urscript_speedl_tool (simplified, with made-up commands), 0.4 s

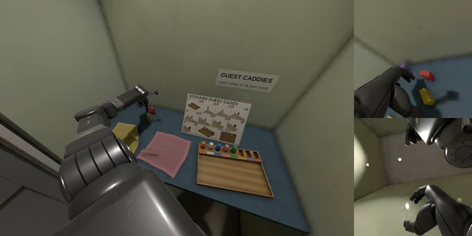R 364 244 -109, 68 -55 48, -54 -82 -17, 50, tips 15 14 124, 24 79 125, 6 80 125, -10 40 66, -22 39 59. L -233 558 722, 0 100 0, 29 0 -96, 74, tips 15 -2 125, 24 -91 126, 6 -91 125, -10 -40 66, -21 -39 60. Base. Head 48 43. Camera 687, 0 68 73, 100 0 0

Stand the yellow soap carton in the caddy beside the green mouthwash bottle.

right: speedl(in_tool([0.000, 0.000, 0.000, 0.00, 0.00, 0.00]), a=5)
right: rq_move(122)
right: set_thumb([0.000, 0.000, 0.000])
right: set_index([0.000, 0.000, 0.000])
right: set_middle([0.000, 0.000, 0.000])
right: set_ring([0.000, 0.000, 0.000])
right: set_little([0.000, 0.000, 0.000])
left: speedl(in_tool([-0.002, -0.005, 0.021, -0.01, 0.00, -0.01]), a=5)
left: rq_move(61)
left: set_thumb([0.000, 0.000, 0.000])
left: set_index([0.000, 0.000, 0.000])
left: set_middle([0.000, 0.000, 0.000])
left: set_ring([0.000, 0.000, 0.000])
left: set_little([0.000, 0.000, 0.000])
set_base([0.000, 0.000, 0.000])
set_head([0.00, 0.00])
